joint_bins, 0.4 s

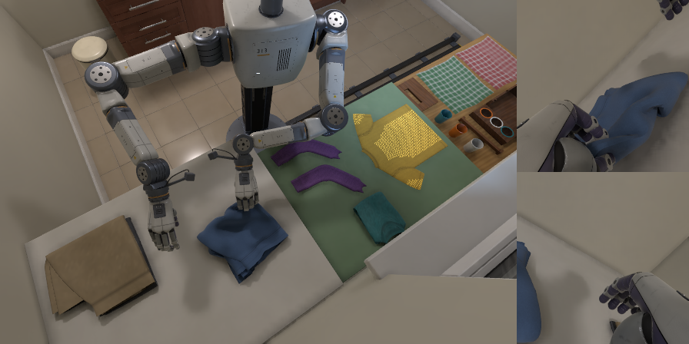R joints 98 76 -109 98 46 -30 53, 641 -447 102, 37 -2 -93, 93 -4 37, 68, tips 15 5 125, 21 89 126, 4 88 125, -13 89 122, -28 91 109. L joints 73 -10 -89 79 15 -83 85, 576 -213 56, 36 -5 -93, -92 12 -36, 3, tips 16 -41 123, 21 -59 126, 4 -59 125, -13 -56 122, -28 -55 109. Torso joints 596. Base. Camera 796 -230 914, -36 11 -93, 22 97 3

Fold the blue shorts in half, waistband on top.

128 128 128 128 128 128 128 180 128 128 128 128 128 128 128 128 128 128 128 128 128 128 128 126 138 128 149 126 117 131 0 128 127 128 128 128 128 128 128 128 128 128 128 128 128 128 128 128 128 128
